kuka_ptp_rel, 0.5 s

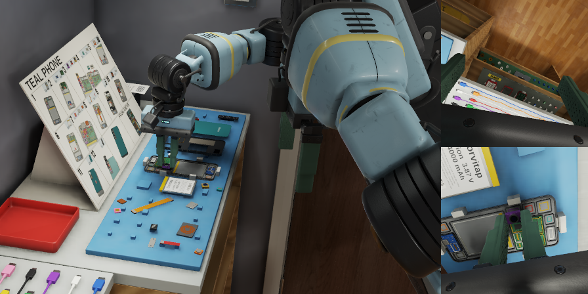R joints 128 68 -102 107 -88 85 -37, 477 -386 41, -1 0 -100, 97 -26 -1, 16. L joints 159 40 -81 114 -46 106 -96, 330 157 335, 0 0 -100, 0 100 0, 110. Torso joints 378. Base. Camera 538 923 744, -12 -88 -45, -99 10 7

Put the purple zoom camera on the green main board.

R: PTP_REL {A1 -1.09, A2 0.05, A3 -0.31, A4 0.16, A5 -0.79, A6 -1.16, A7 0.17}
R: GRIP(13.2)
